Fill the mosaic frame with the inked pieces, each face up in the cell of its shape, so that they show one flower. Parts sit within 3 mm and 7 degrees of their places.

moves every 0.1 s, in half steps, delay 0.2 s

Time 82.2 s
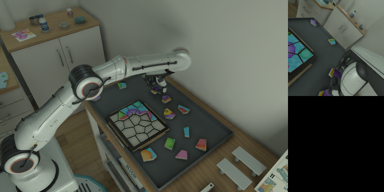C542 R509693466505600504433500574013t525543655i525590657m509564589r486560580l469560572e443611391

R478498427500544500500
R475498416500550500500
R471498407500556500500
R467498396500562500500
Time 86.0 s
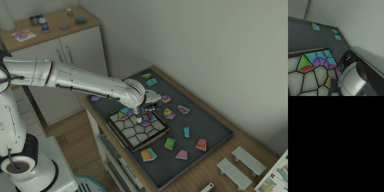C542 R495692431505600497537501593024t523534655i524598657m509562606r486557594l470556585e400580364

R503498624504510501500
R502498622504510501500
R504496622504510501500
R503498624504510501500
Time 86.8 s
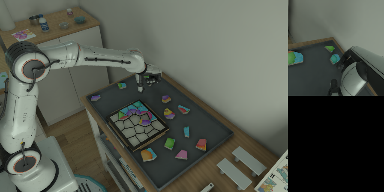C542 R497693484501600497550502586024t523534655i524598657m509562606r486557594l470556585e414589387

R505502610506508499500
R502508585504506499500
R501514558504506499500
R501516529
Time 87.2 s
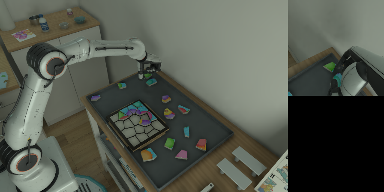C542 R498693505499600498555502584024t523534655i524598657m509562606r486557594l470556585e420599401

R500512510
R502506499
hold
hold
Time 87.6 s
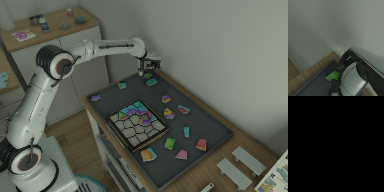C542 R498697511500600500557500582024t523534655i524598657m509562606r486557594l470556585e421602404

R499498498
hold
R499504498
R500512498
R500516498
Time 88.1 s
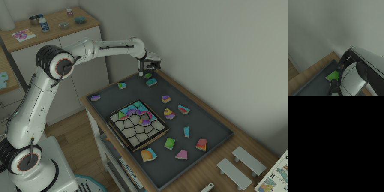C542 R498697511500600500557500582024t523534655i524598657m509562606r486557594l470556585e421602404

R501512496t501506500i501497500
R501506496i501495500
R500502498t500503500i500499500
Rt500503499i500498499m500500498r500500498l500500499
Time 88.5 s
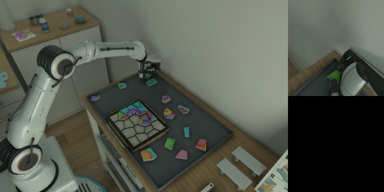C542 R498700511500600500557500582020t524537655i524596657m509562606r486557594l470556585e422602404

R499500498t500505498i500496498m500499495r500500496l500500496
Rt501506498r500500496l501500496
Ri501495498m500500495r500500496l501501496
Rm500500495r500500496l501501496
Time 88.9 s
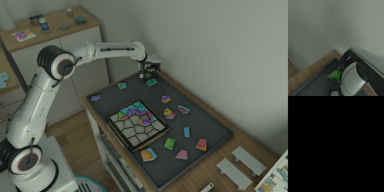C542 R498700511500600500557500582019t524538655i524596656m509561602r486557591l470556582e422603404

Rt500506498m500500496r500500496
Rm500500496r500501496l500501497
Rm500500496r499501496l500501497
R500494498m500500496r499501496l500501497
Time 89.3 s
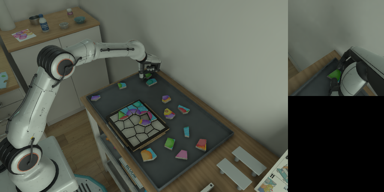C542 R498700511500600500557500582019t524538655i524596656m509561596r486557586l470557577e422603404

R500488498m500501496r499501496l500501497
R499478498
R497470495m500502498r500502498
R496466489500504500500
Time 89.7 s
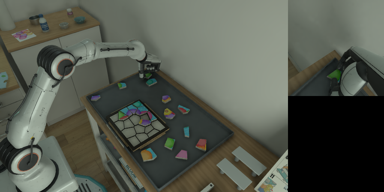C542 R498699511500600500557500582019t524538655i524596656m509562590r486559581l469559573e421602404

R490472473500516500500
R480480456500528500500
R471490442500536500500
R469494433498542500500
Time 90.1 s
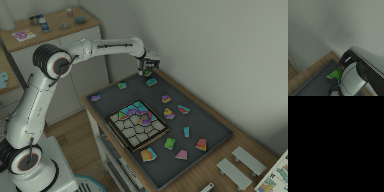C542 R496694508500600500563500577020t524539655i524596656m509564589r486560580l469559573e417597400

R466498428498544500500
R464500426498548501500
R461500421498550501500
R460498410496558499500
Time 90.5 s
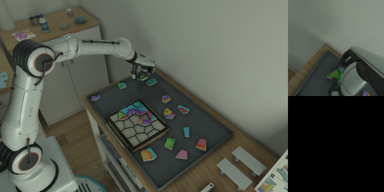C542 R488693491499600501587500550020t524539655i524596656m509564589r486560580l469559573e407588391

R452498398496566499500
R452498392498568501500
R452500392498568501500
R451500394496568501500
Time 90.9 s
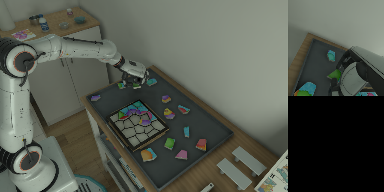C542 R480692474500600502599500512020t524539655i524596656m509564589r486560580l469559573e398583382

R449500393496568501500
R450500391495568503500
R451500394495568503500
R452502398495564503500
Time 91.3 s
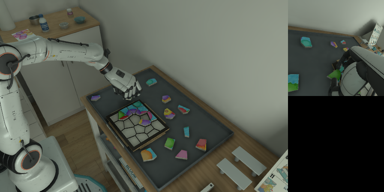C542 R470692451502600503592500462020t524539655i524596656m509564589r486560580l469559573e392580375

R456504407495560503500
R466506428497546503500
R478510454497530503500
R488510474495516503500
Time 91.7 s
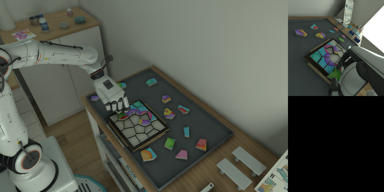C542 R460693431502600502566500425020t524539655i524596656m509564589r486560580l469559573e390579370

R495510488
R499504496498502501500
hold
hold
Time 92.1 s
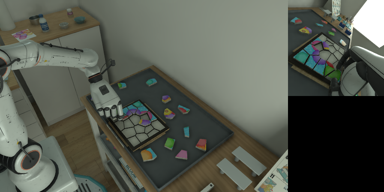C542 R458695426501600500558499419020t524539655i524596656m509564589r486560580l469559573e390579371

R500504498
R500508498
R499512498
R499512498500502498500
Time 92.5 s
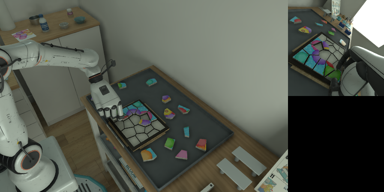C542 R458695426501600500558499418020t524539655i524596656m509564589r486560580l469559573e391580371

R500508500
R500506500t501505498i501496499r500501499
Rt500502500i500499500
R500506498t500499500i500501500r500499500
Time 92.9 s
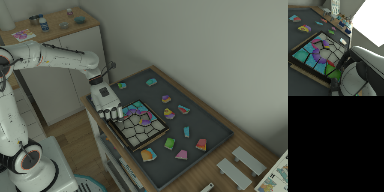C542 R458697426502600500557499418020t524538655i524596656m509564589r486560580l469559573e391580372

Rr500499500
Rt500499500i500502501
hold
hold
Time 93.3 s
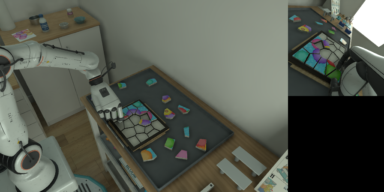C542 R458698426502600500557499418021t524538655i524596654m509564589r486559580l469559573e391580373

R500494500i499502502
R500486500501498502500t500498500i499504503
R501478502502496500500m500500501r500500501l500500501
R502472511502492500500i500501500m500499507r500497504l501497504
R500478535500476500500t500499500i500499499m500499508r500498508l501497507
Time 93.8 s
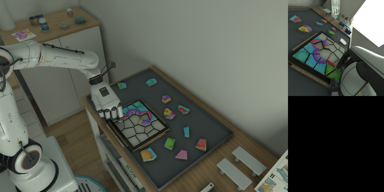C542 R458695426502600501558499419024t524536655i524599657m509564590r486559580l469559573e390579371

R502488560500458502500m500500509l500499505
R504496587500440502500m500500508r500500504l500500503
R506498606500428500500m500499507r500500503l501500502
R503500616500422500500r500500503l501500502
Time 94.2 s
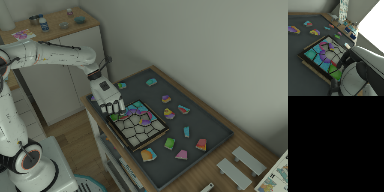C542 R459692436501600501575500434025t524535655i524599656m509563600r486557588l469556579e390580372

R503498618502420500500r500500503l500500502
R503496616504420501500r500500503l500500503
R506496614504422499500r500500503
R506498612504422499500l501500502
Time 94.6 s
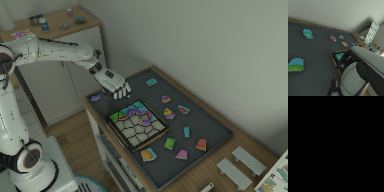C542 R459693461499600498599500486024t524535655i524599656m509562605r486557591l469556582e391581377

R504502604504428499500
R504506579506446499500
R502512552506464499500
R502514525506480499500
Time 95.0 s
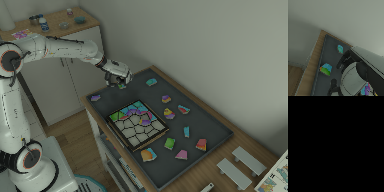C542 R460693485500600498592501540024t524535655i524599656m509562605r486557594l470556584e395583384

R503512507504494501500
hold
R500500498
hold
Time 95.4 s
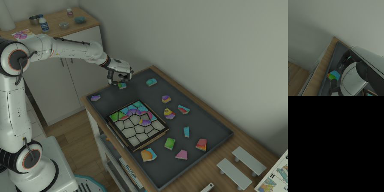C542 R461697490500600499586501551024t524535655i524599656m509562605r486557594l470556584e396584386

hold
R501506496
R501512496500498500500
R499516496
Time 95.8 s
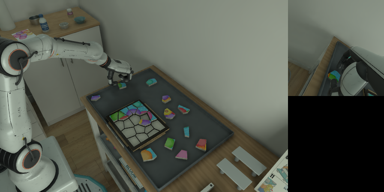C542 R461697490500600500586500551024t524535655i524599656m509562605r486557594l470556584e396584386

R499514498t500503500i500497500
R500508498t500506500i500495500
R500504498t500505500i500495500
Rt500501499i500499499r499500499
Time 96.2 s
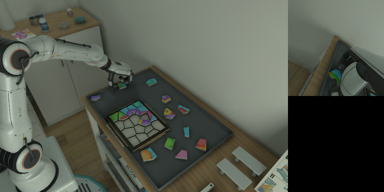C542 R461700490500600499586501552021t524537655i524597656m509562605r486557594l470556584e397584387

Rt500503498i501497498m500500497r499500497l500500497
Rt500505498i501495498m500499495r500500496l501500496
Rr500500496l501501496
Rt501506498i501494498m500500495r500500496l501501496
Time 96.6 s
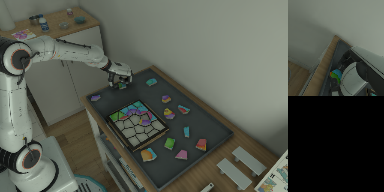C542 R461701490500600499586501552020t524538655i524596656m509562603r486557592l470556583e397584387

Rm500500495r500500496l501501497
Rm500500496r500501496l500501497
R500496498m500500496r500501496l500501497
R500492498t500506498m500500496r500501496l500501497
